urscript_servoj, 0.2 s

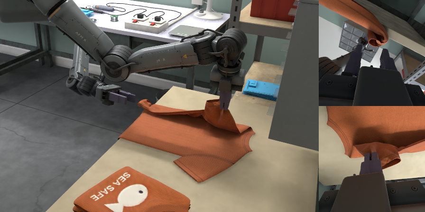R joints 38 19 29 72 15 -114 81, 547 -557 864, 11 14 -98, -78 62 0, 3. L joints 37 -5 -125 73 62 -14 -123, 313 -268 767, 57 -82 5, 80 55 -22, 40. Torso joints 341. Base. Camera 25 -1396 1366, 30 83 -47, 95 -32 4
servoj([0.6712, 0.3376, 0.4986, 1.2514, 0.2631, -1.9854, 1.4106]) # right
rq_move(247) # right
servoj([0.6392, -0.0792, -2.1789, 1.2817, 1.0816, -0.2461, -2.1495]) # left
rq_move(146) # left
set_torso([0.341])
set_base([0.000, 0.000, 0.0000])

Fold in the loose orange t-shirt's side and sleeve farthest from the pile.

servoj([0.7018, 0.2977, 0.5685, 1.2735, 0.2966, -1.9963, 1.4011]) # right
rq_move(253) # right
servoj([0.6394, -0.0785, -2.1792, 1.2827, 1.0817, -0.2461, -2.1497]) # left
set_base([0.000, 0.000, 0.0003])
